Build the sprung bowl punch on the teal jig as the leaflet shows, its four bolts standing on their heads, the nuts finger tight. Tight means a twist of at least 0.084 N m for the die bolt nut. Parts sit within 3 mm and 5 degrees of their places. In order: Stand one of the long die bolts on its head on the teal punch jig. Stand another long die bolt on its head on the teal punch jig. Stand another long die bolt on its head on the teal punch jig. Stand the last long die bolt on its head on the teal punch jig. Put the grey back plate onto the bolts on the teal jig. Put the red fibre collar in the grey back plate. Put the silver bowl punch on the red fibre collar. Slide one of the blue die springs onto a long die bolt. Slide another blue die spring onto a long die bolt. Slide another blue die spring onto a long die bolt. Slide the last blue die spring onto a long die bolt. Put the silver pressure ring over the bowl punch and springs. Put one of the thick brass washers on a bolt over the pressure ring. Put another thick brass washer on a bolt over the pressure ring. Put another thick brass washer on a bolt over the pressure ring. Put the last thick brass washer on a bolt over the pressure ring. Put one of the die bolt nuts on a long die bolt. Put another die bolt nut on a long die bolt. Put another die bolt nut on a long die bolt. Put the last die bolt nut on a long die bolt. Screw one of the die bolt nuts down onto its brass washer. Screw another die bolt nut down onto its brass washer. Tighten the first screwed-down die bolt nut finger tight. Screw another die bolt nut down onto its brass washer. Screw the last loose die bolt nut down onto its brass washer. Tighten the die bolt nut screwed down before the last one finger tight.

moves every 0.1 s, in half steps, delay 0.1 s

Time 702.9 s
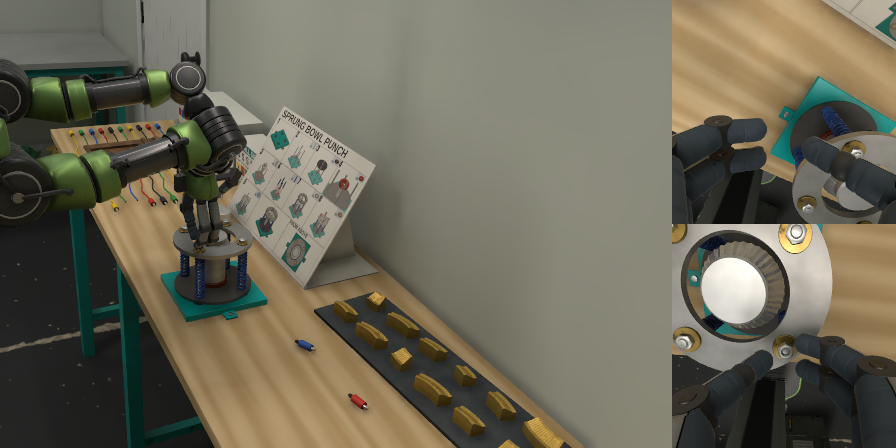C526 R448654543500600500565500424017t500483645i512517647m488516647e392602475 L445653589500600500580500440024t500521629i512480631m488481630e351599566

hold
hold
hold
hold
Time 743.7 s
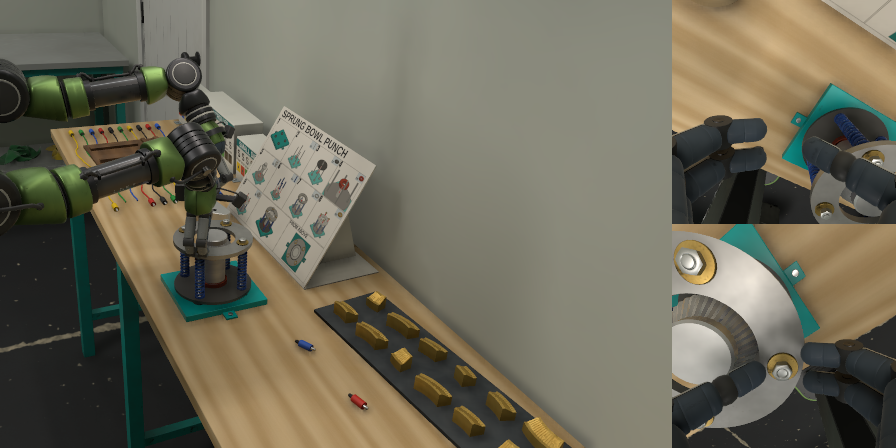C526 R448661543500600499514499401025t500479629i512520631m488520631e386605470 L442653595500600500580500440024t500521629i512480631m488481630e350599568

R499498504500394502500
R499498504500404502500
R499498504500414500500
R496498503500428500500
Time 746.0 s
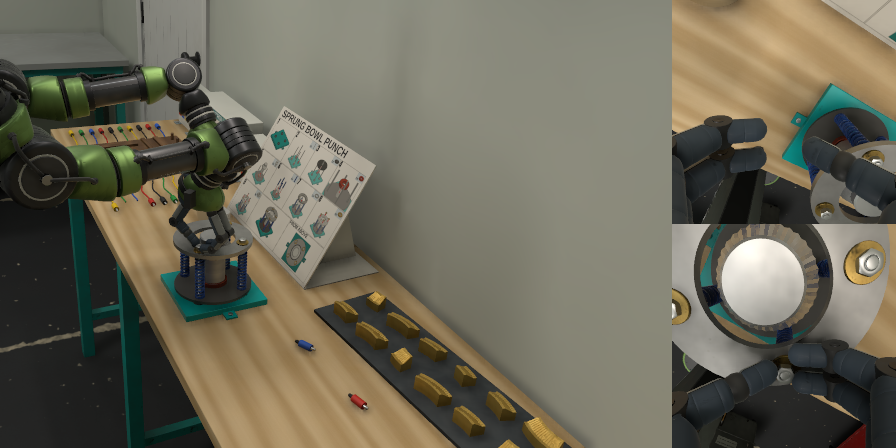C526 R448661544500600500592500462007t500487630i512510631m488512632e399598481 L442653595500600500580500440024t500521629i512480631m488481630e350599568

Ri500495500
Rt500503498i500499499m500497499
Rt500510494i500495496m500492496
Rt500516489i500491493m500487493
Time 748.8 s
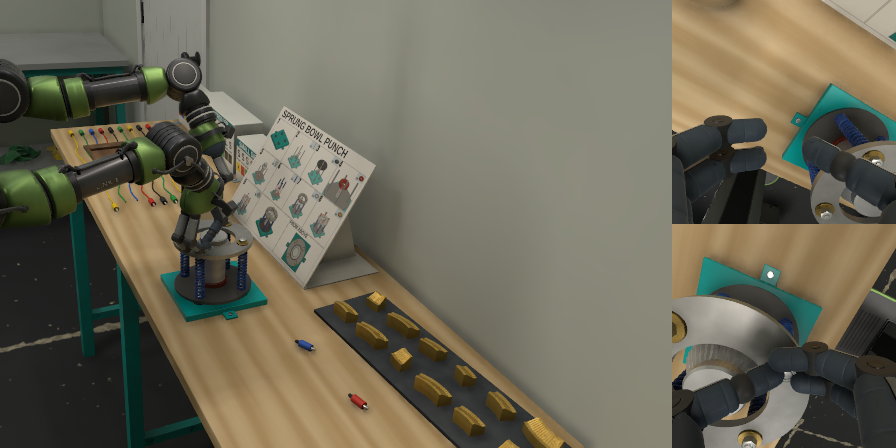C526 R449661542500600500446500416000t500492627i512499626m488511631e378607465 L442653595500600500580500440024t500521629i512480631m488481630e350599568

Rt500507496i500497498m500490494
Rt500499500i500499500m500499500
Rt500498500i500502500m500501500
R497500496t500497500i500503500m500503500
Rt500497500i500504500m500504500
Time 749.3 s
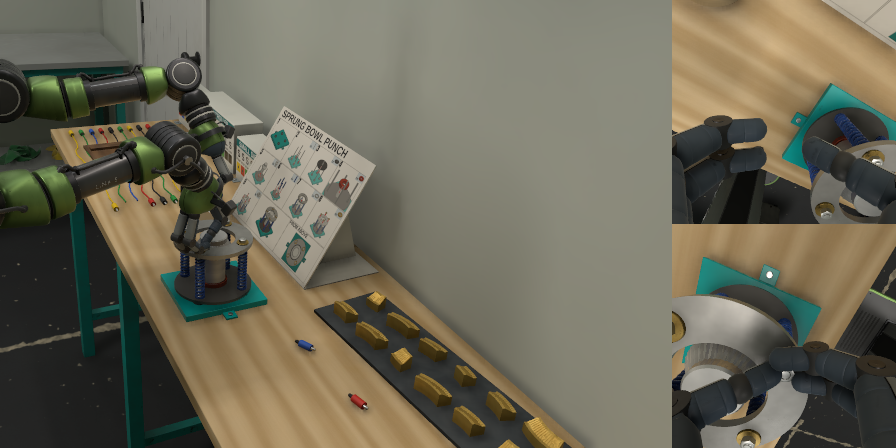C526 R449661542500600500446500416000t500489628i512500627m488513632e378607465 L442653595500600500580500440024t500521629i512480631m488481630e350599568

Rt500492500i500513501m500508499
Rt500488501i500516502m500507499
Rt500488502i500515503
Rt500496502m500502500
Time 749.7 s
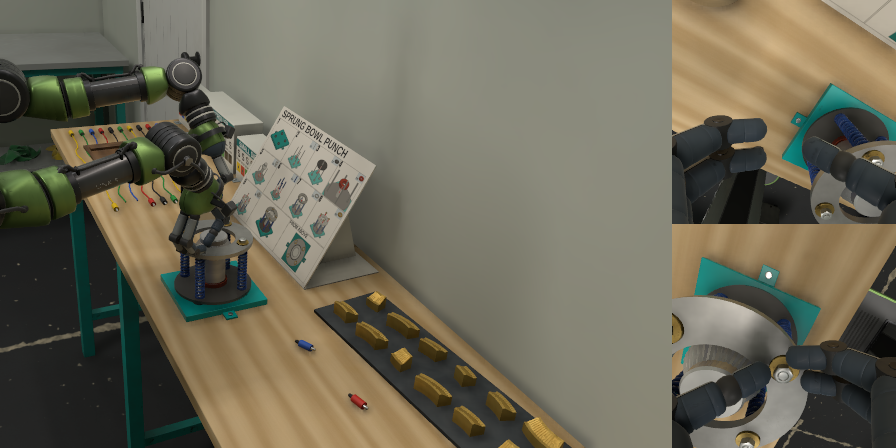C526 R449661542500600500446500416022t500478628i512515628m488520631e378607465 L442653595500600500580500440024t500521629i512480631m488481630e350599568

Rt500501501i500505502
Rm500499500
hold
hold
R498498498500492500500
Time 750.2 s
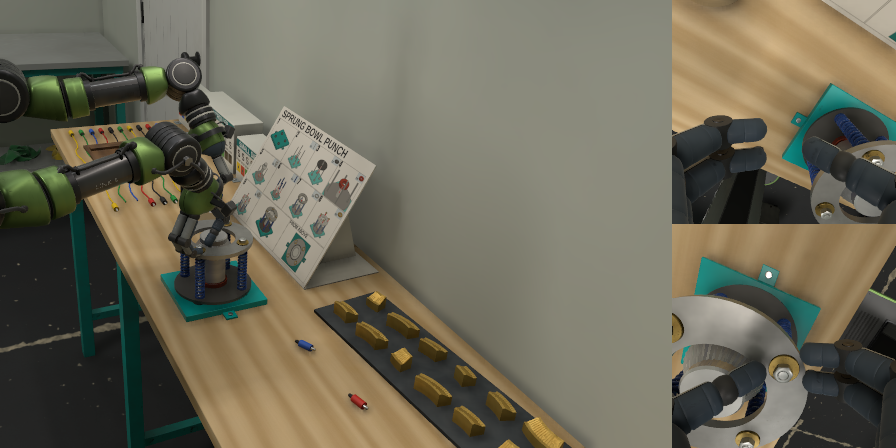C526 R449661542500600500446500416024t500479629i512519630m488520631e378607465 L442653595500600500580500440024t500521629i512480631m488481630e350599568

R498498498500482500500
R498498500500470500500
R498498500500460500500
R498498502500446500500
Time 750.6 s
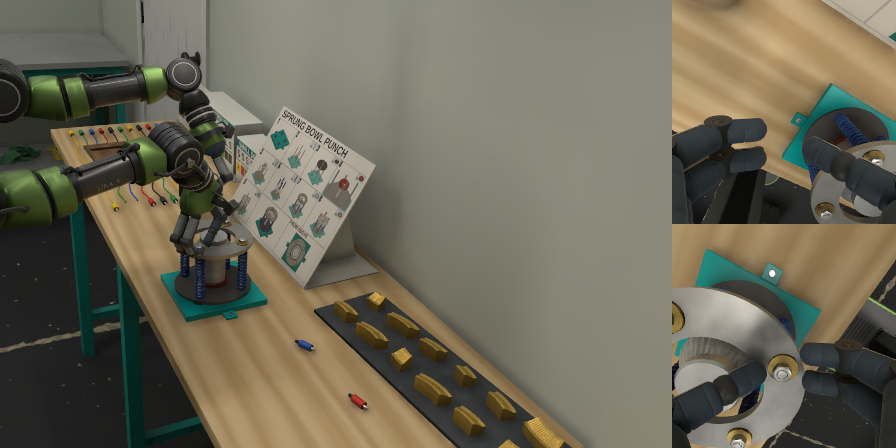C526 R449661542500600500459500409024t500479629i512519630m488520631e379607466 L442653595500600500580500440024t500521629i512480631m488481630e350599568

R498498502500434500500
R498498502500420500500
R498500502500408500500
R499498504500398500500
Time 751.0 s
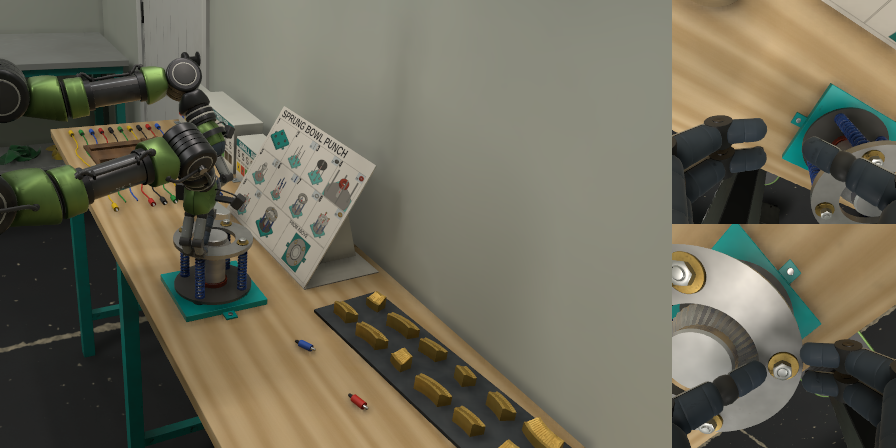C526 R449661542500600499502499400024t500479629i512519630m488520631e383606468 L442653595500600500580500440024t500521629i512480631m488481630e350599568

R499498504500392500500
R499498504500392500500
R499498504502398502500
R497498505500410502500
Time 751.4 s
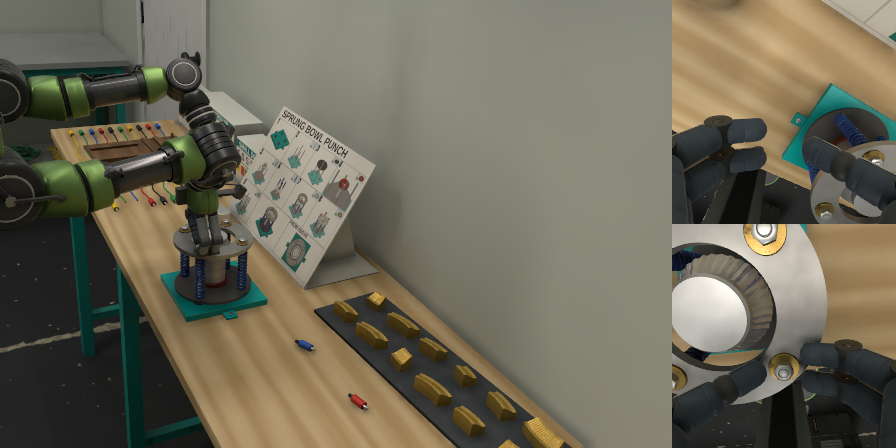C526 R448661543501600499560499420024t500479629i512519630m488520631e392603474 L442653595500600500580500440024t500521629i512480631m488481630e350599568

R498498502500424502500
R496498503500438500500
R498498502500448500500
R496498501500462500500
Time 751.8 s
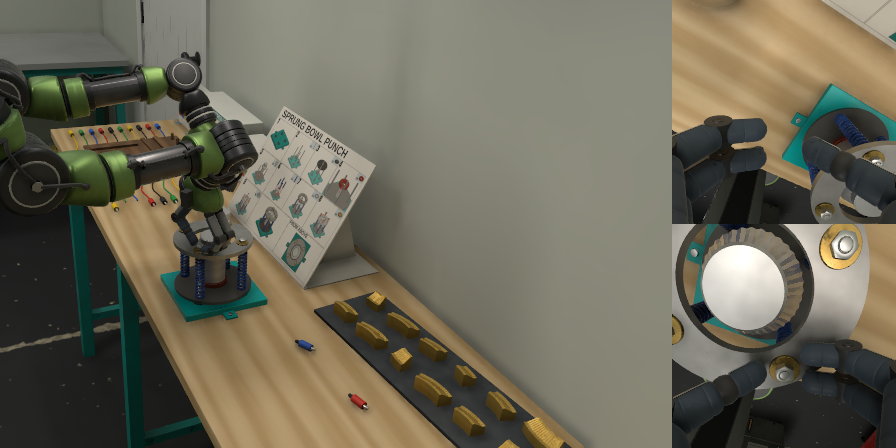C526 R448661544500600500587500450024t500479629i512519630m488520631e397599479 L442653595500600500580500440024t500521629i512480631m488481630e350599568

R498498500500474500500
R498498498500486500500
hold
hold
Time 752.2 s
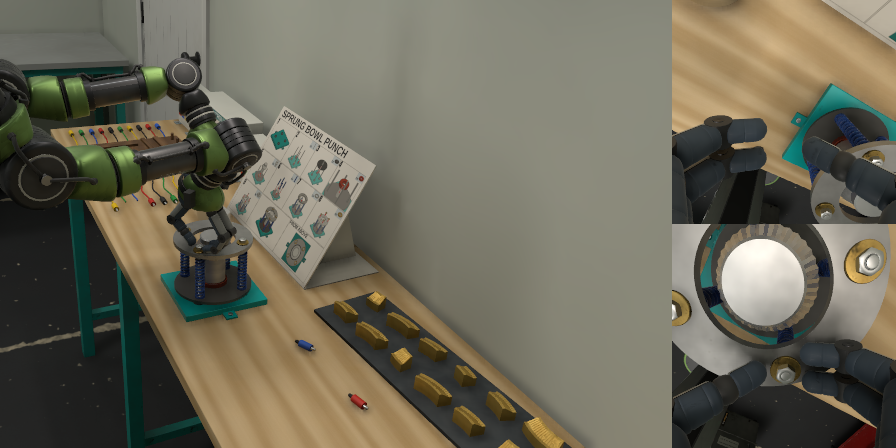C526 R448661544500600500592500461024t500479629i512519630m488520631e398598481 L442653595500600500580500440024t500521629i512480631m488481630e350599568

hold
Rt500504500i500496500m500496500
Rt500505500i500495500m500495500
Rt500505500m500495500
Rt500505500i500495500m500495500
Rt500505500i500495500m500495500
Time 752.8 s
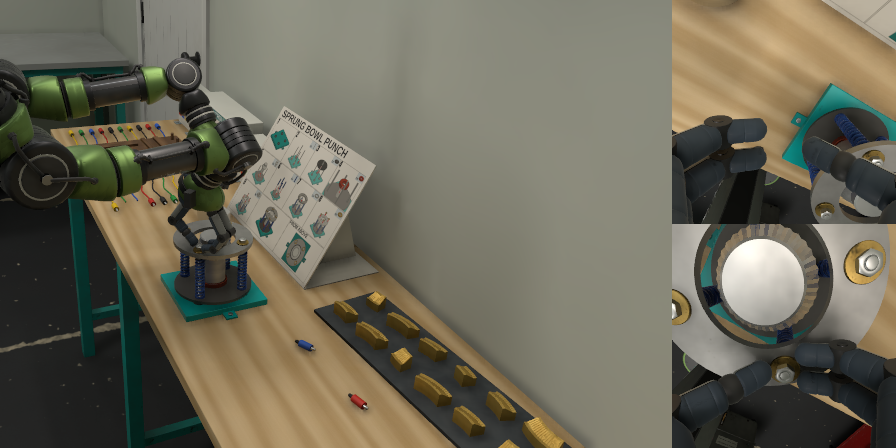C526 R448661544500600500592500461014t500484629i512515630m488515631e399598481 L442653595500600500580500440024t500521629i512480631m488481630e350599568

Rt500505500i500495500m500495500
Rt500505500i500495500m500495500
Rt500499500i500495500m500500499
Rt500499499i500495500
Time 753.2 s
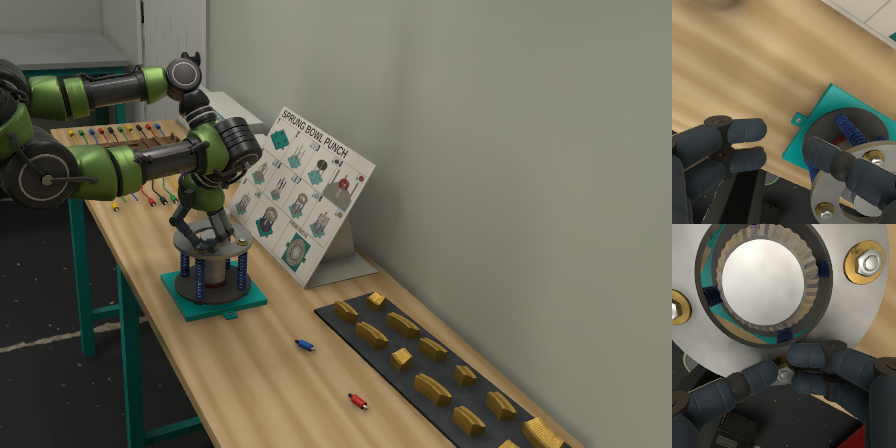C526 R448661544500600500592500461006t500488630i512509630m488512632e399598481 L442653595500600500580500440024t500521629i512480631m488481630e350599568

Rt500501499i500498500m500498499
Rt500509495i500497497m500493497
Rt500515490i500493494m500488494
Rt500519486i500489492m500484491
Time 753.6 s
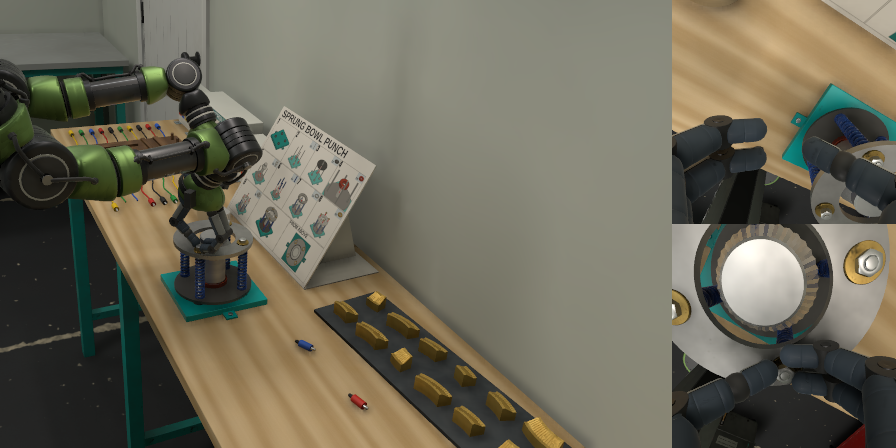C526 R448661544500600500592500461002t500489628i512505629m488512631e399598481 L442653595500600500580500440024t500521629i512480631m488481630e350599568

Rt500514490i500492495m500483490
Rt500514491m500482489
hold
hold
R501500496500538500500
